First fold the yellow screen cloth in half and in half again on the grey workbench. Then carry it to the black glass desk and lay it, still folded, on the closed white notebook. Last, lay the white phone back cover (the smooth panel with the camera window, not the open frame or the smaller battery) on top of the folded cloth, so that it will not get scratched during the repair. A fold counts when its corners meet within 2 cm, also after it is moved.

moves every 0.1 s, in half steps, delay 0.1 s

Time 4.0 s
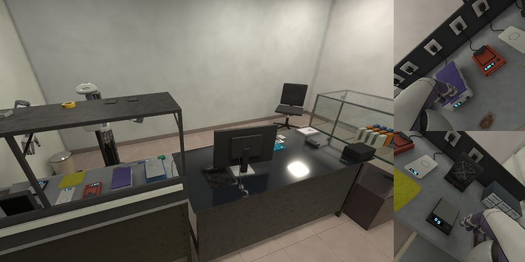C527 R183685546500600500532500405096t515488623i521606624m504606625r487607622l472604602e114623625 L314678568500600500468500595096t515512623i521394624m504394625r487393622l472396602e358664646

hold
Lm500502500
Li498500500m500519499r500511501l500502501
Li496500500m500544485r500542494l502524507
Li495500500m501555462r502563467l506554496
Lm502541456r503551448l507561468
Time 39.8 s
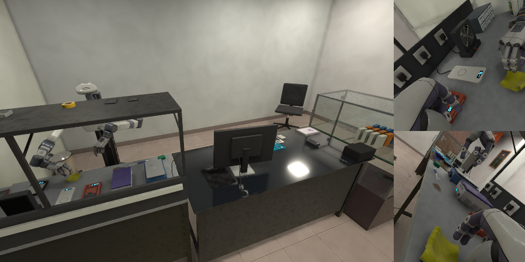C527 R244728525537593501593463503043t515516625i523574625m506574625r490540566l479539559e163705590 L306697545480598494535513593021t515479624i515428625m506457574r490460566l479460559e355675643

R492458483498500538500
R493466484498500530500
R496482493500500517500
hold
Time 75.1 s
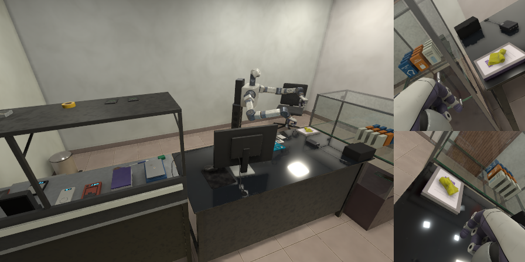C527 R737713677508600500598492517030t516516615i516578617m506543572r490540564l479539558e642688706 L821697789490598481461513591021t515479624i515428625m506457574r490460566l479460559e787675894

R390502445500484506500t500506498i501495498m500500497r500500497l501501497
R392502447499484507500t499490500i499511499m500500504r500500502l500500503
R393506448500484508500r500501503
R392510447499484507500l500500503e463462502
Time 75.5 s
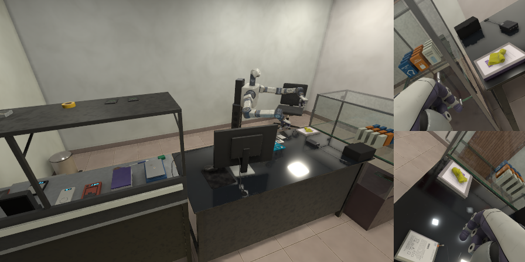C527 R716713666504600500596496527028t515518613i516577614m506543572r490540563l479539557e631682706 L821697789490598481461513591021t515479624i515428625m506457574r490460566l479460559e787675894

R392518447500486506500r500500502l500500502e467466504
R394526450499490504500t499498500l500500501e472472503
R403538455500494503500t500499500e477486505
R414542458e483492506
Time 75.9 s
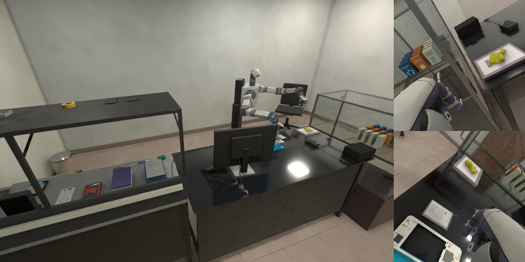C527 R695717656501600500594499535037t514511613i515583614m506543574r490540566l478539560e624675707 L821697789490598481461513591021t515479624i515428625m506457574r490460566l479460559e787675894

R432540468e490500504
R451532476e497500500
R473520487
hold
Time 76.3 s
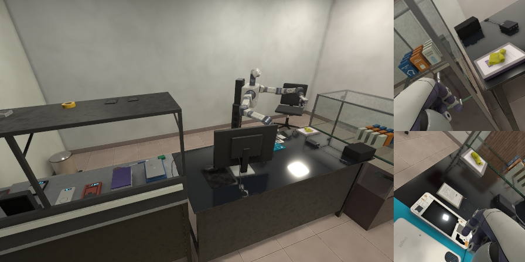C527 R682724650501600500593499536038t515511613i515583614m506543574r490540566l478539560e622674708 L821697789490598481461513591021t515479624i515428625m506457574r490460566l479460559e787675894

hold
hold
hold
R494512511t500496506i500505507
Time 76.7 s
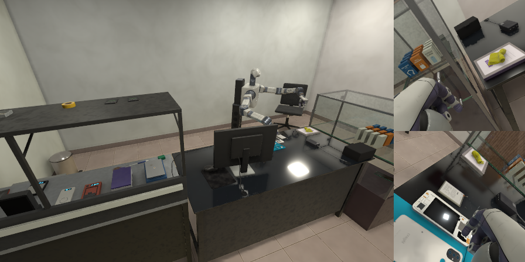C527 R682725650501600500593499536038t515511613i515583614m506543574r490540566l478539560e621674708 L821697789490598481461513591021t515479624i515428625m506457574r490460566l479460559e787675894

R491524523t500496507e474484505
R487540532500500503500e469500511
R487548535t500499502e469528520
R488552528i500499501e476534518
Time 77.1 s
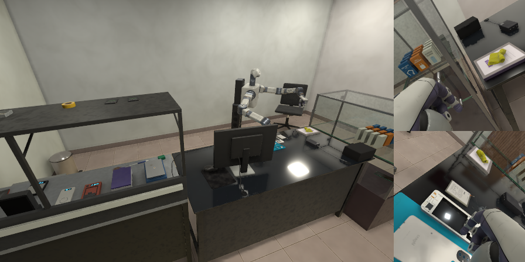C527 R680730654499600500593501536044t515506620i515588621m506543574r490540566l478539560e617673709 L821697789490598481461513591021t515479624i515428625m506457574r490460566l479460559e787675894

R491546517
R496530507
R500514503
hold
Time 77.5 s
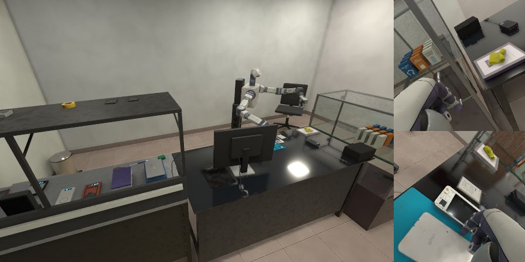C527 R678738657499600500594501535044t515506620i515587622m506543574r490540566l478539560e614678712 L821697789490598481461513591021t515479624i515428625m506457574r490460566l479460559e787675894

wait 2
R500502500
R500506500
R500512500
R499516499
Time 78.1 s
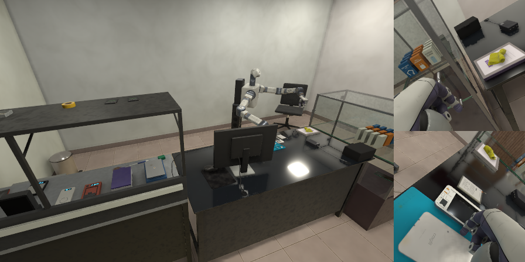C527 R679738657499600500593501535044t515506620i515587622m506543574r490540566l478539560e614678712 L821697789490598481461513591021t515479624i515428625m506457574r490460566l479460559e787675894

R499518499i500501500
Rt499500500
hold
hold
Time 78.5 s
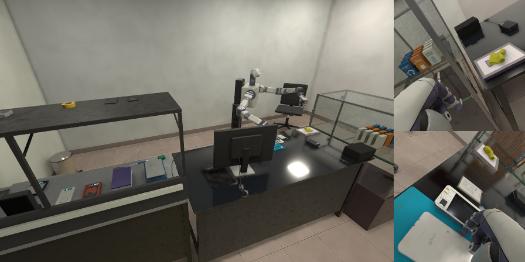C527 R679739657500600499593500536044t515506620i515587621m506543574r490540566l478539560e615679712 L821697790490598481461514591021t515479624i515428625m506457574r490460566l479460559e787675894

Rt500503498i500496493
R497516500t500506492i500496492
Ri500496492
Rt500505492i500499498
R500508500t500502501i500498501
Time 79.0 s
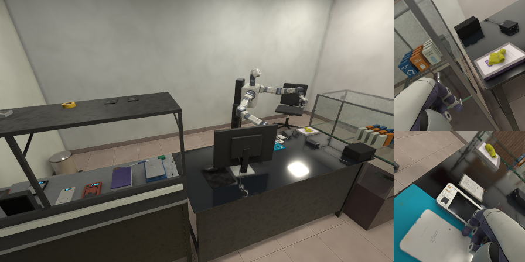C527 R679740657499600500593501535037t515511613i515582612m506543574r490540566l478539560e615679712 L821697789490598481461513591021t515479624i515428625m506457574r490460566l479460559e787675894

R499508501t500505503i500494501m500500498r500500498l501500498
R499512501t500510500i501489496m500500497r500500497l501500497
Rt501510498i502490495m500500497
Ri501494497m500500497r500500497l501500497
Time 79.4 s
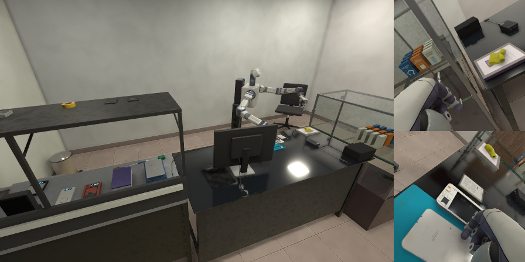C527 R679740657499600499594501535026t514517612i516573610m506543572r490540564l479539558e615679712 L821697790490598481461514591021t515479624i515428625m506457574r490460566l479460559e787675894

Rt502509493i501494496m500500497r500500497
Ri501495496m500500497r500500497l500500498
R500506500i501496497m500500497r500500497l500500498
Rt501505498i501495499m500500497l500500498
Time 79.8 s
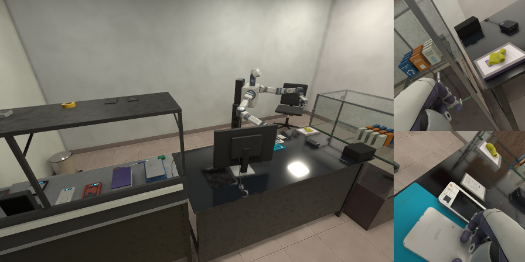C527 R679742657499600500593501535012t516527605i518566605m506544568r490540560l479539555e615680712 L821697789490598481461513591021t515479624i515428625m506457574r490460566l479460559e787675894

Ri501495500m500500497r500501497l500501498
Rt501501502i500498503m500500508r499500507l500500506
Rt501501502i500498503
Rt500502502i500497502
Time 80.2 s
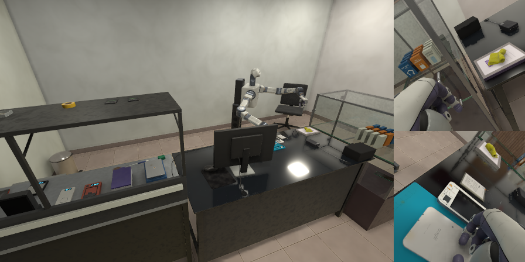C527 R679742657499600500594501535007t517531605i518562607m506543570r490540562l479539556e615680712 L821697789490598481461513591021t515479624i515428625m506457574r490460566l479460559e787675894

Rt500504500i500496500
Rt500504500i500495500
Rt500504500i500495500
Ri501495500
